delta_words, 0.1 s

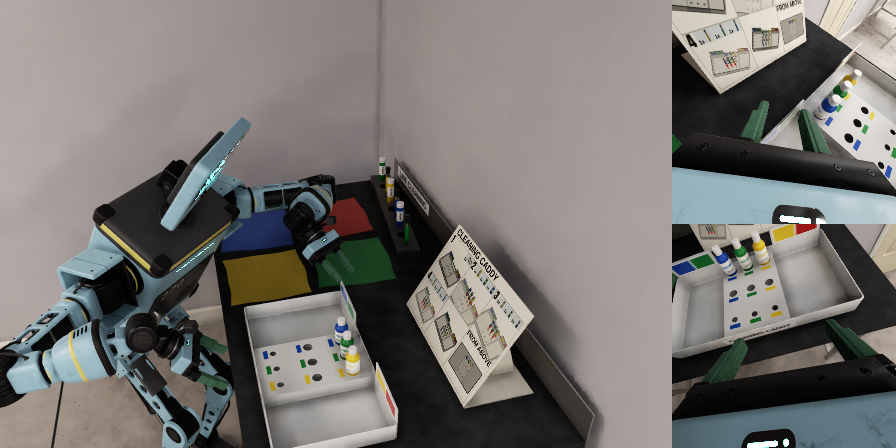R -290 1063 1085, 76 63 13, 17 0 -98, 110. L 5 1049 1431, 62 57 -54, -66 1 -75, 43. Base. Camera 1216, -1 53 85, 100 2 0

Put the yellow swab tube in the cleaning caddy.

R right 0 tipaway 0 L right 20 away 47 ccw 6 B500500500
